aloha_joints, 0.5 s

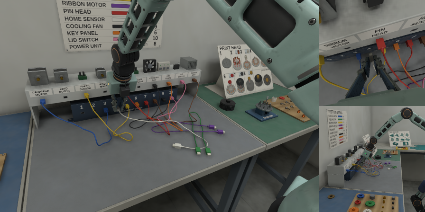R joints 2 52 -3 84 -5 19 13, 719 -68 863, 42 -10 -90, -22 -98 0, 15. Torso joints 372. Base. Camera 87 258 1263, 66 -58 -49, -63 -77 6
[0.037, 0.902, -0.054, 1.467, -0.085, 0.333, 0.234, 0.11, 0.372, 0.000, 0.000, 0.000]

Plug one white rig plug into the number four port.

[0.042, 0.925, -0.050, 1.435, -0.084, 0.342, 0.230, 0.00, 0.372, 0.000, 0.000, 0.000]
